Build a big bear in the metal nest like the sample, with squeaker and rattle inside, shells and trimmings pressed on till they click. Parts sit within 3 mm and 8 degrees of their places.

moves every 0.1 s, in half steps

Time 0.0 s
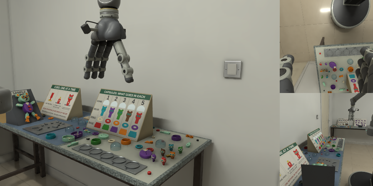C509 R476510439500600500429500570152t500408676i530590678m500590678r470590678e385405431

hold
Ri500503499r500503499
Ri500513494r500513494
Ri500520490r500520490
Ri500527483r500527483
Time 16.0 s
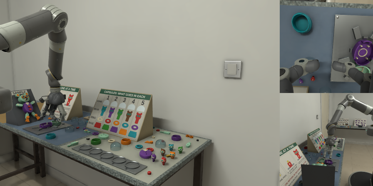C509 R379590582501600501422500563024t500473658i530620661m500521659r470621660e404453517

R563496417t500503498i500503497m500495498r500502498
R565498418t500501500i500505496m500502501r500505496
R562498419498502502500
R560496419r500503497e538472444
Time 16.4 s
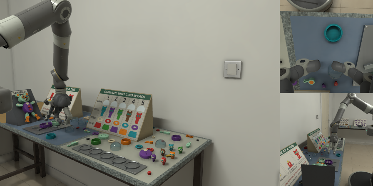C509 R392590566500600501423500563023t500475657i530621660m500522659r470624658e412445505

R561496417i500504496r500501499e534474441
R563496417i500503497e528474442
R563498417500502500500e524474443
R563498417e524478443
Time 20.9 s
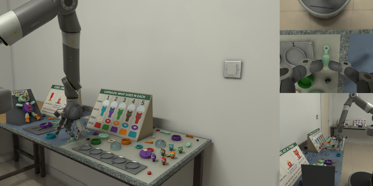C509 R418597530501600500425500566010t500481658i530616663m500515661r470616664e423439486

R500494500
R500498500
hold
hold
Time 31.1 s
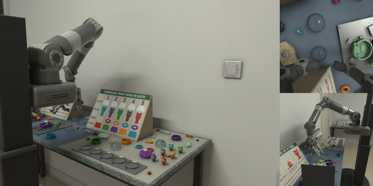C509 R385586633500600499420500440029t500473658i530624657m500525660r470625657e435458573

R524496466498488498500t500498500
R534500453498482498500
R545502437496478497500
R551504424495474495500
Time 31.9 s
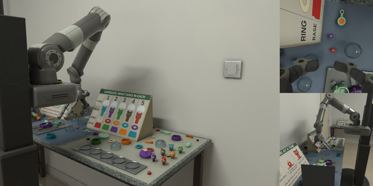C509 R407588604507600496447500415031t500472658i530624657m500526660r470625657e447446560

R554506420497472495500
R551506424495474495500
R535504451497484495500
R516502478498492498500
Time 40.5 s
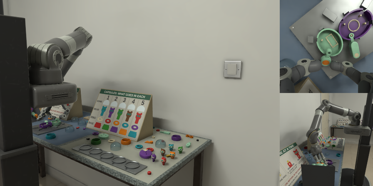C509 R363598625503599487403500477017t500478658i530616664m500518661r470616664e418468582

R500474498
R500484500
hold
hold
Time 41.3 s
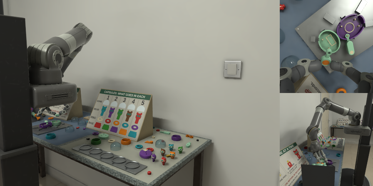C509 R364590625503599487403500476017t500478658i530616664m500518661r470616664e419464580

R523470473510480504500e537458476
R541480460517468507500e557450463
R558492445521458510500e569444451
R566500434520454512500e577446442
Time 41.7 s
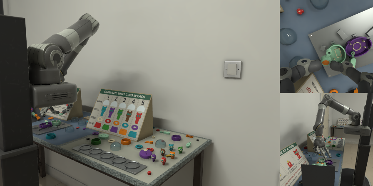C509 R372587617500600499411500455017t500478658i530616664m500518661r470616664e430452572

R571504429520454514500e579452438
R576506424518456515500e580460432
R576508422516460515500e579468430
R578510424512468512500e575478429
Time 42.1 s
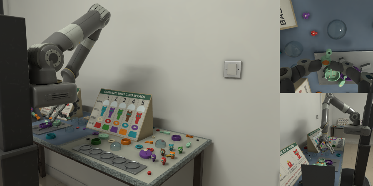C509 R388588601488599512431500427017t500478658i530616664m500518661r470616664e448443558

R577512426508474512500
R577516426506478511500
R572518433505484507500
R548514457501492504500
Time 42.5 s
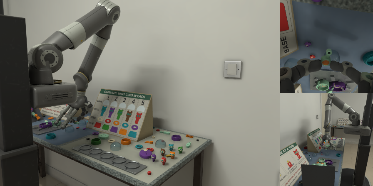C509 R407592583477596515446500416017t500478658i530616664m500518661r470616664e461440543

R521510481
R516512487500498500500
R524518480
R525534474e540538491
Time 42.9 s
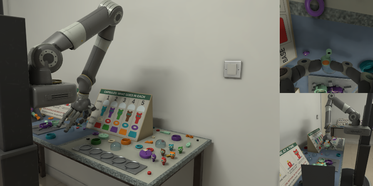C509 R410594580476596515447500415017t500478658i530616664m500518661r470616664e465442540

R519544473
R511530484
R503510494
hold
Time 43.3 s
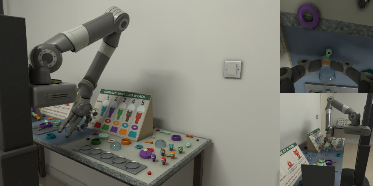C509 R413601576476596515447500415017t500478658i530616664m500518661r470616664e473450539

hold
R502508500
R504514499
R502514498
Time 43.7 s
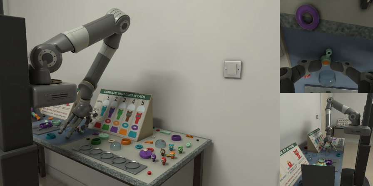C509 R413603576477596514447500415017t500478658i530616664m500518661r470616664e474452539

R500510500
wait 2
R500500500
hold
R500500500500498500500t500501500
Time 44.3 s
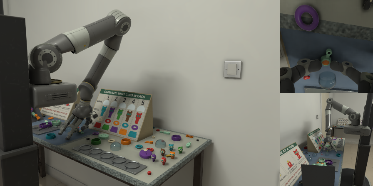C509 R413604576477596514447500415017t500478658i530616664m500518661r470616664e475454539

Rm500499500
Rt500499500m500501500
Rt500498500m500503500
Rt500496500m500504500
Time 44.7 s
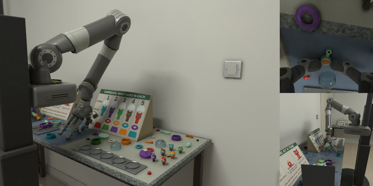C509 R413604576477596514447500415019t500477659i530616664m500519661r470616664e474453539

Rt500495500m500505500
Ri500504497m500506500r500504497
Rt500497499i500506495r500506495
Ri500507494m500503499r500507495
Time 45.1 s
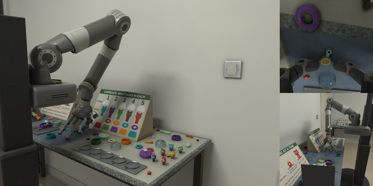C509 R413604576477596514447500415030t500472658i530620661m500525661r470620660e474453539

Rt500499500r500505496
Ri500503497
hold
Ri500501499r500503497
Ri500501499
hold
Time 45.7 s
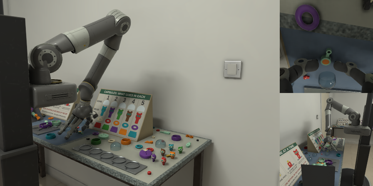C509 R413604576477596514447500415031t500471658i530624657m500526660r470621660e474453539

R500498500r500505496
R500486500
R500474502r500502498
R502464512495500491500
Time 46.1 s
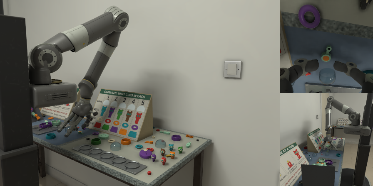C509 R414600577477596514447500415031t500471658i530624657m500526660r470625657e472449539

R502460525491500484500e422432531
R498468522492500487500e446456519
R499482506493500491500e470478509
R502484498492500488500
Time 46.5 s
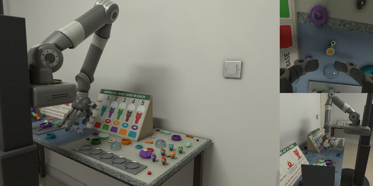C509 R414594580487599508447500415031t500471658i530624657m500526660r470624657e460439544

R498478500489500482500
R493486491489500482500
R496500477491500484500
R499504480493502491500
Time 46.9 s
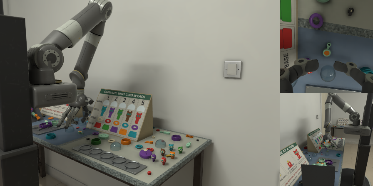C509 R413592576499600501447500415031t500471658i530624657m500526660r470624657e452435547

R499502494497500495500
hold
R500500500500500500500
hold
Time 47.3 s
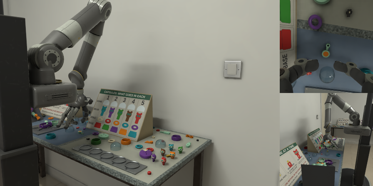C509 R413592576500600500447500415031t500471658i530624657m500526660r470624657e450436548

R500502500
R500514500
R500528498
R502538498
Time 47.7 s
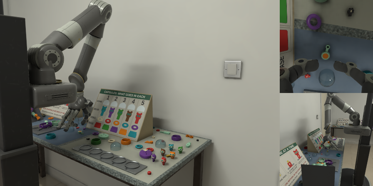C509 R414596576500600500447500415031t500471658i530624657m500526660r470624657e451438551

R502540500
R500536500
R500528500
R500518500
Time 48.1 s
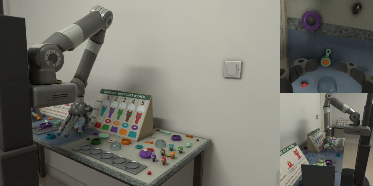C509 R414604576500600500447500415031t500471658i530624657m500526660r470624657e451445556

R500510500
hold
hold
Rt500504500m500497500
Rt500505500m500495500
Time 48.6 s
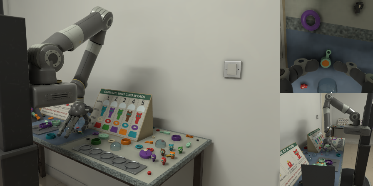C509 R414604576500600500447500415030t500472658i530624657m500525660r470624657e451446557

Rt500505500
Rt500504500m500495500
Rt500503500m500495500
Rt500503499m500495500
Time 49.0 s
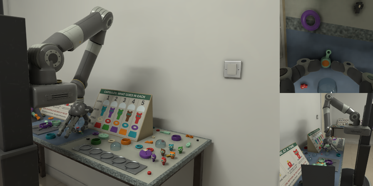C509 R414604576500600500447500415020t500477658i530624657m500520660r470624657e451446557

Rt500503499m500495500
Rt500499499m500499499
Rt500500499i500498502m500498499r500497503
Ri500497503r500495504
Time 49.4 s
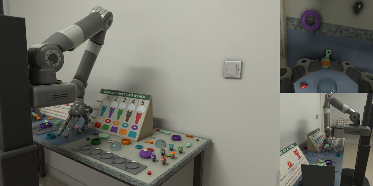C509 R414604576500600500447500415017t500477658i530624657m500518660r470624657e451446557

R500498500t500502499i500496504m500498499
R500494500i500495504r500497502
R500490500i500494505r500496503
R500486500
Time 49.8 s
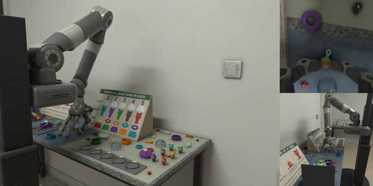C509 R414603576500600500447500415017t500477658i530618662m500518660r470618662e451445557

R500480500
R500476498
R500476498
R500482500
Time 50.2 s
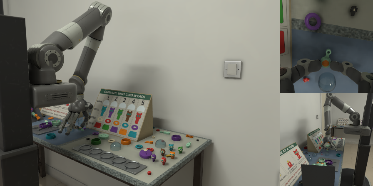C509 R414598576500600500447500415017t500477658i530616664m500518660r470616664e450440553

R500486500
hold
hold
R500500500
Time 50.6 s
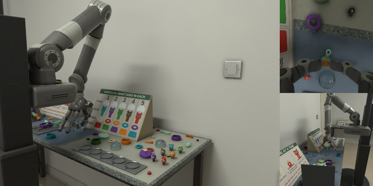C509 R414597576500600500447500415017t500477658i530616664m500518660r470616664e450439552

hold
R500498502
R497490504
R495480507500502500500
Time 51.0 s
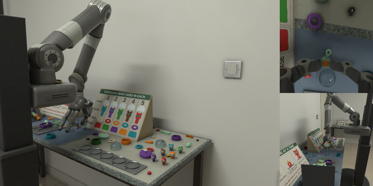C509 R413595577500600500447500415017t500477658i530616664m500518660r470616664e450438551

R484474522500508500500
R471472538500514500500
R453478549500522500500
R436484556500528500500
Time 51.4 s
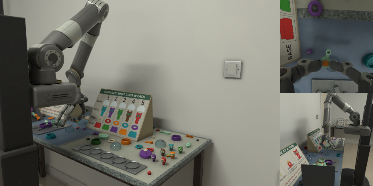C509 R405590585500600500436500423017t500477658i530616664m500518660r470616664e447436552

R427490561500530500500e473522540
R428496565500532500500e470528544
R432498568500532500500
R430498567500530500500
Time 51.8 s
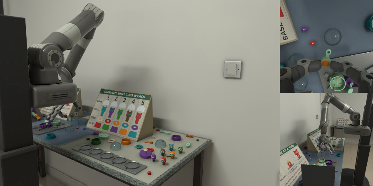C509 R389588600501600499419500442017t500477658i530616664m500518660r470616664e439442561

R430500567502530500500
R432502566502530500500
R434502566500530500500
R434504564500530502500
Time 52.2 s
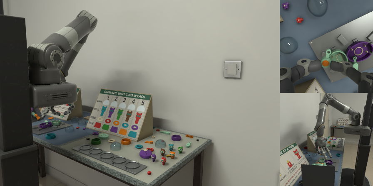C509 R373589615500600499407500463017t500477658i530616664m500518660r470616664e428449571

R454506545502520502500
R480504521502510500500
R487502514502508500500
R483506519502508500500
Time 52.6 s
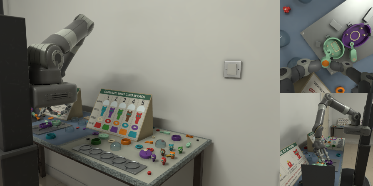C509 R368590621500600500404500472017t500477658i530616664m500518660r470616664e423453575

R476522524502510500500e483530519
R473534526502512500500
R483524517
R493506505500502500500
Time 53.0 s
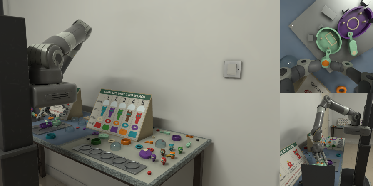C509 R363595626500600500402500478017t500477658i530616664m500518660r470616664e419459579

hold
hold
R500502498500498500500
R501504496500496500500
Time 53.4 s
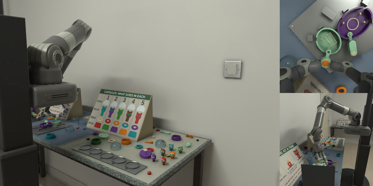C509 R363595625500600500402500478017t500477658i530616664m500518660r470616664e419459579

R501506496
R500508498
R500510500
R500510500
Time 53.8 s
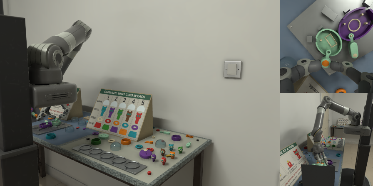C509 R363597625500600500403500477017t500477658i530616664m500518660r470616664e418460579

R500510500
R500508500
R500508500
R500508500
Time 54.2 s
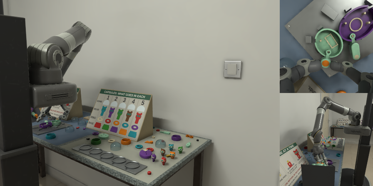C509 R363599625500600500403500477017t500477658i530616664m500518660r470616664e418462580

R502506498
R502504498
R500502500
hold
hold
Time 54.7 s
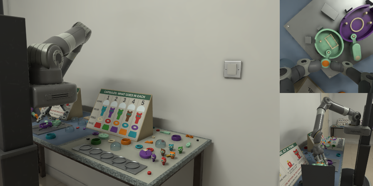C509 R363600625500600500403500477017t500477658i530616664m500518660r470616664e418462580

Rt500501500
Rm500499500
Rt500499500m500501500
Rt500498500m500503500
Rt500496500m500504500
Rt500495500i500503498m500507500r500503498
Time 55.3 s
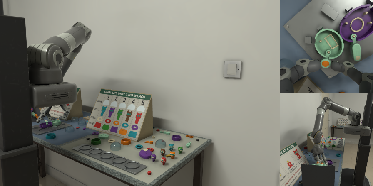C509 R363600625500600500403500477022t500475658i530616664m500521660r470616664e418462580

Ri500506496r500505496
Ri500506495r500506495
Ri500504496r500505496
Ri500504496m500501500r500504497
Ri500505496
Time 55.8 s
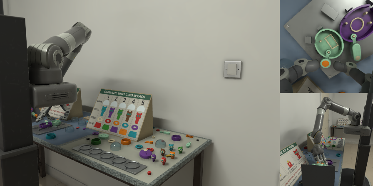C509 R363600625500600500403500477030t500472658i530620661m500525660r470624658e418462580

hold
Ri500503497
hold
hold
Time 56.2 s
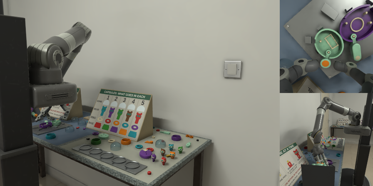C509 R363600625500600500403500477031t500471658i530624657m500526660r470625657e418462580

R500486500
R500470500t500501500m500499500
R500450498t500503499i500498502m500495498r500499501
R503434496t500501500i500501500m500499500r500500499
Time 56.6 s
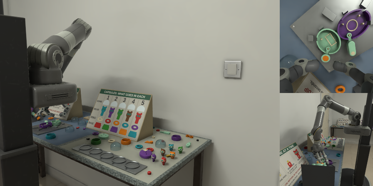C509 R363592625500600500403500477027t500473658i530624658m500523659r470624658e419458578

R505414495500502500500t500504499i500498502m500495498r500499501
R508400491500506500500t500501500i500501499m500501501r500502498e521438461
R510394488500508500500
R516396480498510500500r500503497
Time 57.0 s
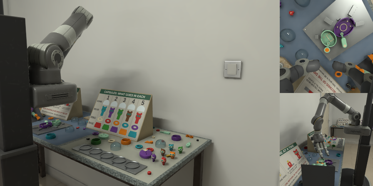C509 R365573623500600501402500480025t500474658i530623659m500523660r470623659e423444569

R521400471498516500500
R529404462500522500500r500503497
R539414450500530500500
R549428439498536500500
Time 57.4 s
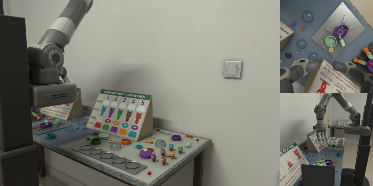C509 R372550613500600502400500500026t500474658i530623659m500524660r470622659e427427553

R556448430498542500500e519438412
R564466424500548500500
R568482420500552500500
R571494419500556500500
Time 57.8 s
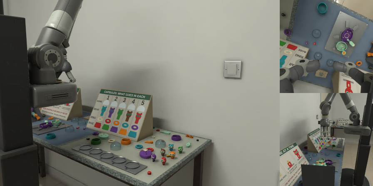C509 R387543596500600503407499537026t500474658i530623659m500524660r470622659e428413532

R572500421500556498500
R575500428500558498500
R574500444500558500500
R576500460498558500500
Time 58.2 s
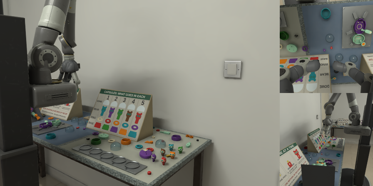C509 R401543583502600504429499570026t500474658i530623659m500524660r470622659e421405513

R582500473498558498500
R586500482499558496500
R590500483501558496500
R593500479500558498500
